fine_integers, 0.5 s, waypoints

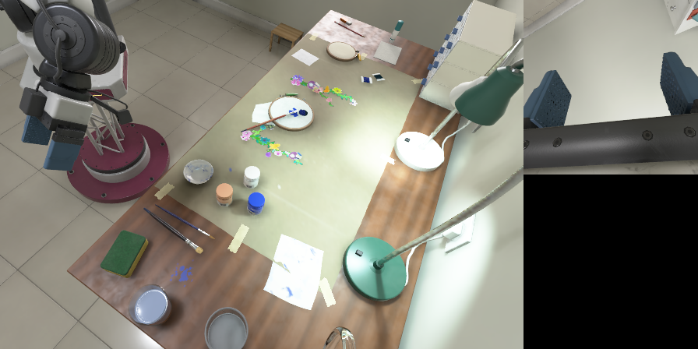R 755 207 290, 53 -51 -68, 80 55 22, 94. Camera 1125 459 701, -51 21 -83, 23 97 9
75491,20696,28995,11777,20108,-2339,9400

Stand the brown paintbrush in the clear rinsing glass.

73823,23381,27365,12342,20480,-778,9400
